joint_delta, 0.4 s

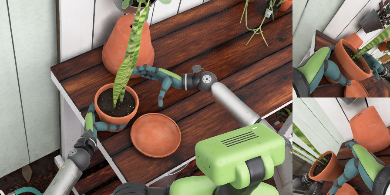R joints 59 9 -62 64 118 -44 10, 574 178 118, -54 78 -30, 82 57 1, 96, tips 15 -37 106, 21 130 107, 4 130 108, -13 131 104, -30 123 86. L joints -22 53 -1 120 -2 -8 134, 493 280 71, 56 -81 -16, -82 -57 0, 96, tips 14 11 122, 19 -118 116, 2 -114 121, -14 -110 119, -28 -110 99. Camera -432 336 1493, 57 -10 -81, 1 -99 13

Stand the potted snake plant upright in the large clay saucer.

R470469465526466564520500t500500500i500500500m500500500r500499500l499502498 L500504500501503497503500t506465502i502517506m501514502r501504501l500500500
